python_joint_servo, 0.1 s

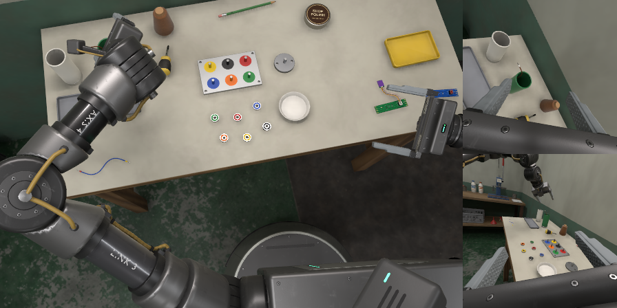R joints 51 55 -32 142 -36 -1 -111, 421 -104 228, 29 95 -7, 88 -24 42, 110. L joints -40 135 47 105 -70 -20 -155, 632 469 236, 68 39 -62, 71 -54 45, 89. Torso joints 565. Camera 168 237 974, 25 -2 -97, -6 -100 1
right.servo_j([0.884, 0.960, -0.558, 2.471, -0.621, -0.015, -1.932])
right.gripper.move(0.110)
left.servo_j([-0.698, 2.354, 0.828, 1.827, -1.221, -0.354, -2.701])
left.gripper.move(0.089)
torso.move(0.565)

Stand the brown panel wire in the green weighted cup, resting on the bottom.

right.servo_j([0.885, 0.960, -0.558, 2.472, -0.622, -0.015, -1.931])
left.servo_j([-0.690, 2.356, 0.829, 1.833, -1.226, -0.349, -2.695])
left.gripper.move(0.110)
